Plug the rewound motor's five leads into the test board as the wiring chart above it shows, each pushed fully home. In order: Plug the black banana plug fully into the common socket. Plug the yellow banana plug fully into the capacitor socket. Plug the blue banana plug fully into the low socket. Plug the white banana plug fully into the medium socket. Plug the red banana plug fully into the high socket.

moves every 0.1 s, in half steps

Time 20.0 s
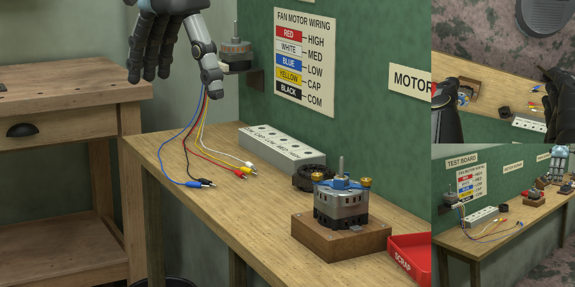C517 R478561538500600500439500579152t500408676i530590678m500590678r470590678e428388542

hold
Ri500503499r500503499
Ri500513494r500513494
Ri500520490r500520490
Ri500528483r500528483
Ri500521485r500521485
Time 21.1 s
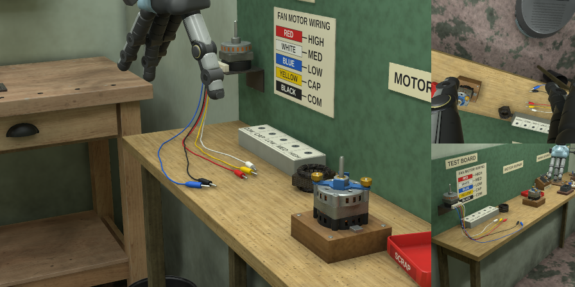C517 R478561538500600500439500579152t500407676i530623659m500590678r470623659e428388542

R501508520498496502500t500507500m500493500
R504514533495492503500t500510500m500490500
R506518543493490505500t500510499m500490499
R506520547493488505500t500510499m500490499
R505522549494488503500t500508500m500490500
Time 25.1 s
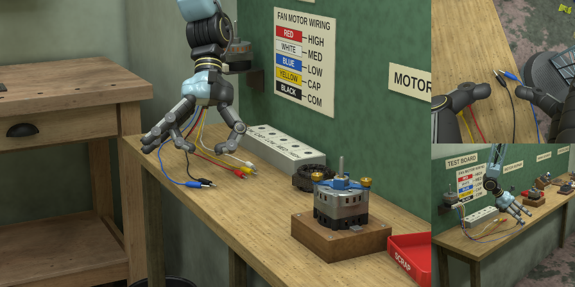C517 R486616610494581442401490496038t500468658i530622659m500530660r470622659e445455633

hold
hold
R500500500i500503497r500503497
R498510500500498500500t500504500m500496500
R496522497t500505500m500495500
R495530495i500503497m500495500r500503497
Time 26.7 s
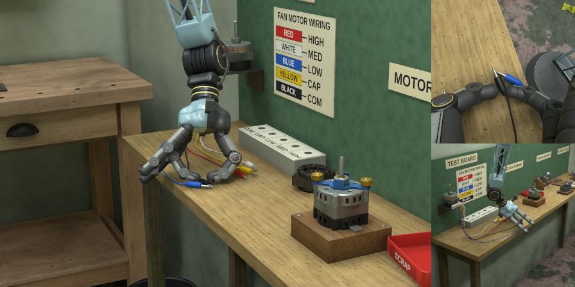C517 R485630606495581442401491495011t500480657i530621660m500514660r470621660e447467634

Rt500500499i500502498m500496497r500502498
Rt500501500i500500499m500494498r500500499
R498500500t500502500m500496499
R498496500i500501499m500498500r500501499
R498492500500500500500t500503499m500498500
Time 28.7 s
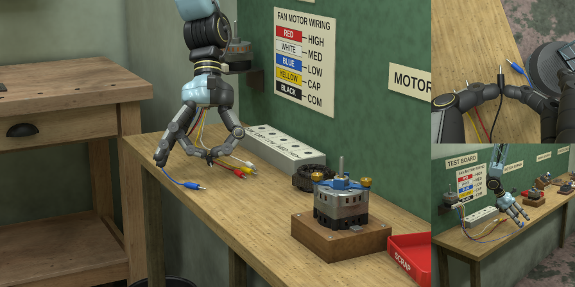C517 R488618613499588453400497497005t500482658i530601674m500510661r470598675e446453631

R532468557532510486500t500507496i500498501m500489494r500497501
R534468561534512487500t500509495i500500499m500487493r500497501
R536470563536512487500t500510494i500501499m500485491
R535470565536510487500t500511493i500499500m500483490
R535470565536510489500t500512492i500496502m500481488
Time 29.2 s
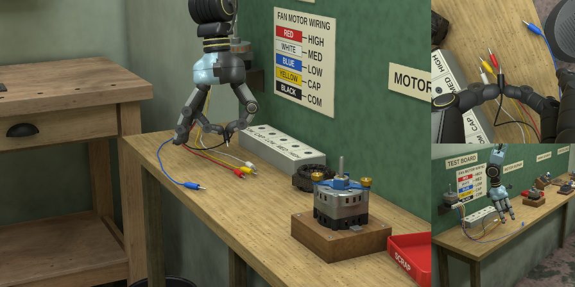C517 R498610631507598483401509509005t500482658i530599674m500510661r470595676e448440621

R535470567536512489500t500513492m500480487
R536474563536512489500
R536476563538510491500i500498501
R534478561538510491500
R532480557538510491500
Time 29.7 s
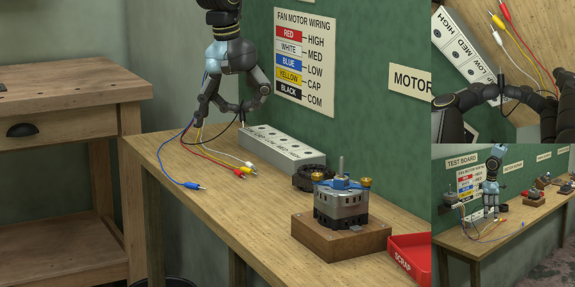C517 R507603649516598514403513523004t500482658i530596676m500510661r470595676e453435607

R529484556539510493500
R527488552539510493500
R528492546539510493500
R524496544539510493500
R521498539539510495500
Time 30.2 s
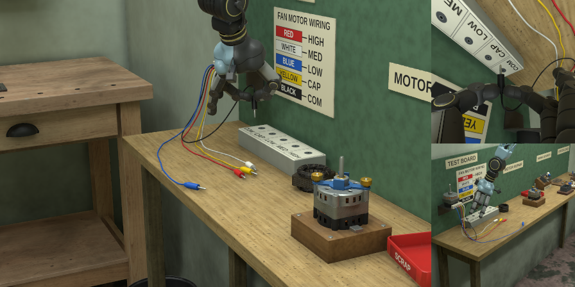C517 R514600664524587544407508536004t500482658i530595676m500510661r470595676e461442586

R517500535539508495500
R516504529541508496500
R513508524541508498500
R509510519539508497500
R508510515537508497500e499632379
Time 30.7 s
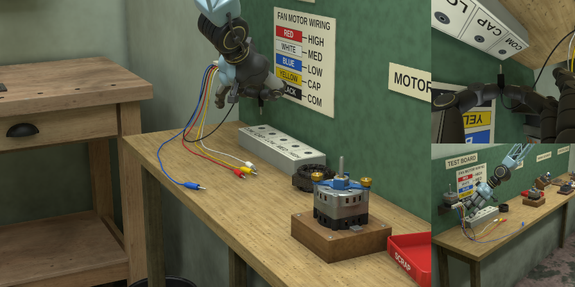C517 R518601671531567568410496544004t500482658i530595676m500510661r470595676e467466556

R504514513531506498500
R505518511522504499500e490594442
R501516508e493554475
Ri500499500m500481488e497522492
R500502500502500500500t500510494i500498500m500486492r500499501
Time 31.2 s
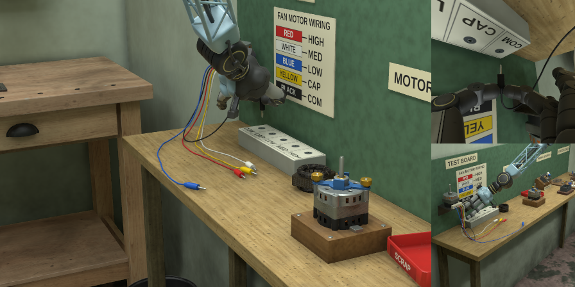C517 R519604674532558575411491545004t500482658i530594677m500510661r470594676e466486543

R500500498t500507495m500491495r500498501
Rr500499500
Rt500507496
Ri500501500r500501499
hold
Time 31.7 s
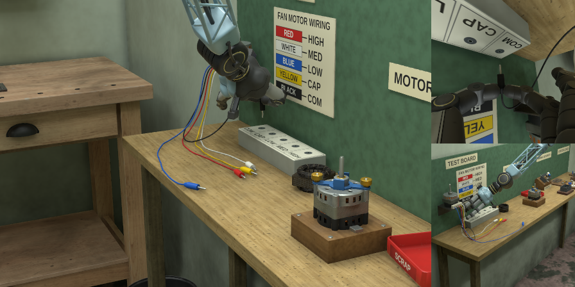C517 R519604673532557575411491545005t500483658i530594676m500511661r470593677e466487542

R498504498500502500500
R497514495502504502500
R495522493503504505500
R497526494
R500522498
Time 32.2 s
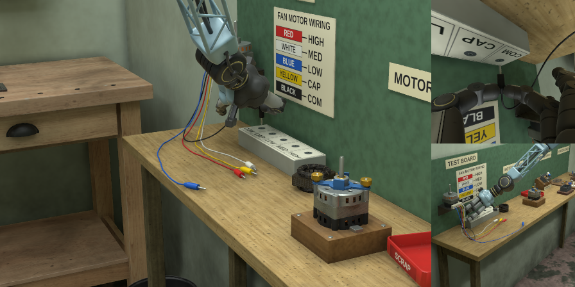C517 R519609672533557575413488547005t500483658i530594676m500511661r470593676e465491541

R500516502
R500512500
R498512498
R500510498
R500506500
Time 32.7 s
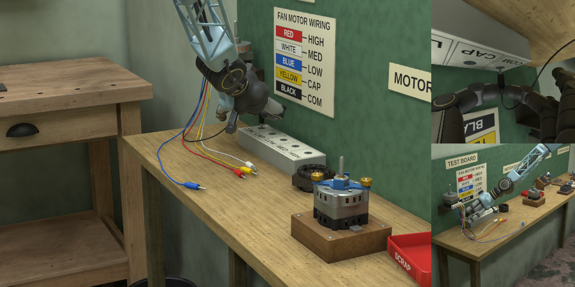C517 R519612672533557575413488547004t500483658i530594676m500511661r470593676e464495541

Rt500507496m500490495r500501500
Rt500508495m500488493
Rt500510494m500485491
R500504502t500512493m500482489
R500512500t500513492m500481488
R498518500m500480487
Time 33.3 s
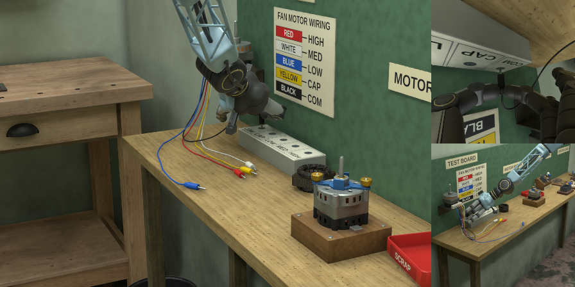C517 R519613672533557575413488547004t500483658i530594676m500511661r470595676e464496541

R498520500
R498520500
R498526502
R500522502
hold
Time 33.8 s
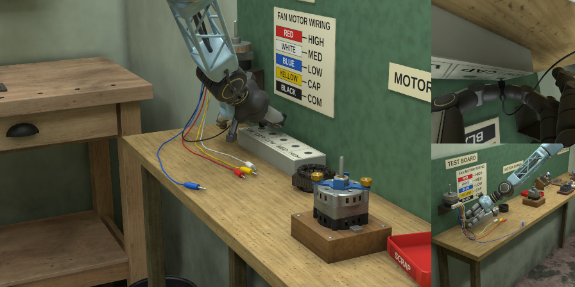C517 R519617672533557575413488547004t500484657i530594676m500511662r470595676e463501541

Rm500478485
hold
hold
R498502502
R498500502
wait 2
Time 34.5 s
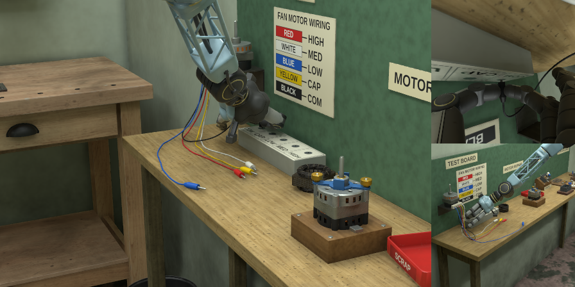C517 R519618672533557575413488547004t500484657i530594676m500511662r470595676e463501541

Rt500506497m500488493
R500500502t500500499m500499500
R499498504498500498500t500499500m500501500
R501496504498498498500t500499500
R503492505497496494500t500499500m500502500
R503486505495492489500t500498500m500502500
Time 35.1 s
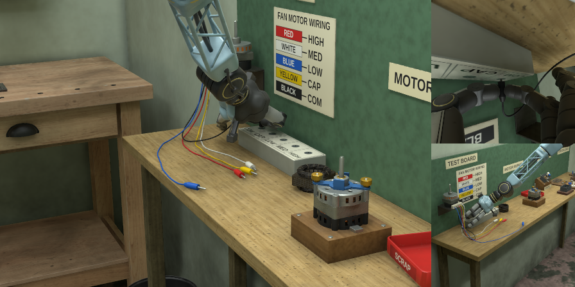C517 R519617673533557575412491546006t500482657i530594676m500512662r470595676e464499542

R507480509494488487500t500495500i500502499m500506500r500502499
R507482509494488487500t500494501i500515492m500509499r500515492
R505488505i500520489m500509498r500520489
R500496500499498496500t500498501i500522486m500503499r500520488
Rt500500501i500516489m500499499r500515489
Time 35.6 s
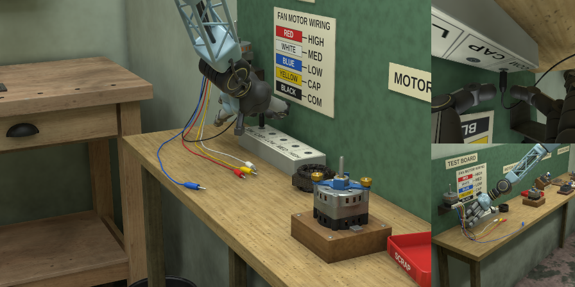C517 R520614674533557575408501539021t500477657i530613666m500522660r470613666e465495545

R500500500500500500500t500502501i500510492r500510492
Rt500502500i500506495r500507494
hold
Rt500501500i500502498m500498500
Rt500504500m500495500r500501499
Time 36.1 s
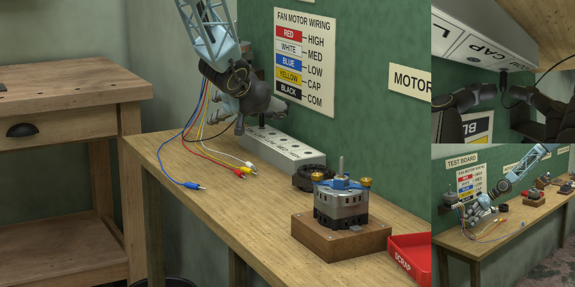C517 R520614674533557575408501539017t500479658i530624658m500519660r470624658e465495545

hold
Rt500504500m500495500
R500500498t500504500m500495500
R498502498m500495500
R498506498t500504500m500501500
